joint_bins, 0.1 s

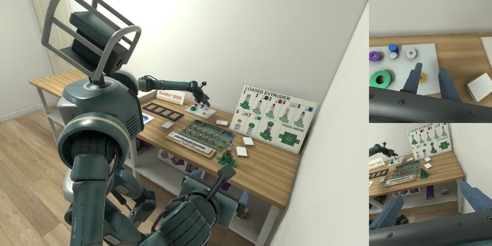R joints -2 54 46 118 -67 88 -27, 370 -353 1130, 54 73 -41, 78 -62 -6, 110. L joints 44 66 -45 76 -133 54 41, 575 577 891, 57 33 -75, 49 -87 -1, 33. Torso joints 385. Base. Camera 219 -679 1510, 14 84 -52, 99 -13 4

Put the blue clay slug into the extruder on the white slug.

128 128 128 128 128 128 128 255 131 124 129 110 131 122 118 77 128 128 128 128
